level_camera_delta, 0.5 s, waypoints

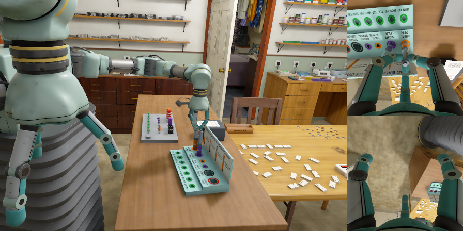R -155 211 287, 0 100 0, 17 0 99, 142, tips 0 -82 147, 71 41 147, -71 41 147. L 125 445 973, 1 100 0, -61 0 79, 12, tips 0 15 146, 13 -7 145, -12 -6 146. Base. Camera 592, 2 37 93, 100 -4 0

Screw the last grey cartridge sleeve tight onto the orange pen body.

R501500500500500500500 L500507501501609501488t500487493i484509490m517509489 B500500500
